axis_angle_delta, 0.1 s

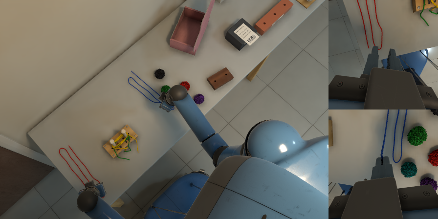R 505 -259 927, 27 10 -96, 34 -94 0, 2. L 425 221 968, 25 -11 -96, -41 -91 0, 22. Base. Camera 156 73 2366, 22 -21 -95, -69 -72 0

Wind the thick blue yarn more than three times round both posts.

right position: 0.1 0.5 5.5; rotation: 0.30 -0.68 0.67 12.0; gripper: 0.0
left position: 0.1 0.0 0.0
